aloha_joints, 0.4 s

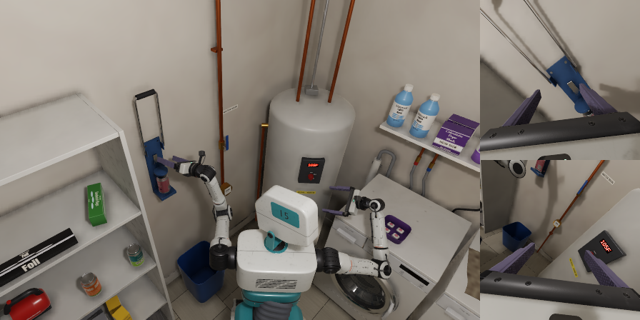R joints 12 63 27 109 -69 83 -59, 453 -326 1054, 53 72 -45, 83 -36 42, 128. L joints 74 0 14 112 125 88 -42, 473 535 1290, 51 86 -10, 72 -48 -50, 100. Torso joints 267. Camera -705 155 2290, 76 1 -64, 3 -100 2
[1.290, -0.001, 0.240, 1.947, 2.174, 1.531, -0.729, 0.78, 0.216, 1.093, 0.476, 1.905, -1.197, 1.441, -1.030, 1.00, 0.267]

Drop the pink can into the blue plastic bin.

[1.164, -0.078, 0.386, 2.019, 2.200, 1.563, -0.535, 0.78, 0.208, 1.086, 0.481, 1.908, -1.202, 1.442, -1.033, 1.00, 0.269]
